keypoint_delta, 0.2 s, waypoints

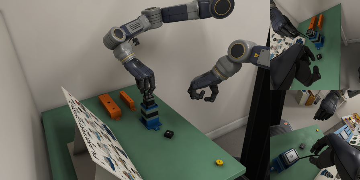R 4 412 752, -1 100 1, 83 1 -56, 11, tips 15 34 125, 23 59 126, 6 60 125, -10 40 66, -22 39 60. L 209 436 682, 0 100 0, 87 0 -49, 7, tips 17 -32 106, 18 -63 108, 7 -43 74, -10 -40 66, -21 -39 59. Base. Camera 607, -4 47 88, 100 9 0

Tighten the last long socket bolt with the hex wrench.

R490500500512500505488500495t500501500i500500500m500499501r500500500l500500500 L500500500504500497496500502i500501500m500500500r500500500l500500499 B500500500
